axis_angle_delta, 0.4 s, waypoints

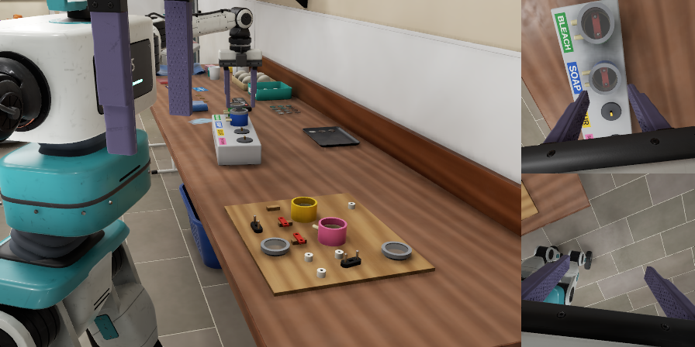R 357 -362 392, 0 0 -100, 0 -100 0, 128. L 131 776 136, 0 0 -100, 94 35 1, 66. Base. Camera 574 -839 531, -21 91 -35, 97 23 1

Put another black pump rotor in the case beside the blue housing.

right position: 0.0 0.0 0.0
left position: 4.3 -8.6 0.6; rotation: -0.37 0.15 0.92 1.4; gripper: 2.6
base: 0.0 0.0 0.0
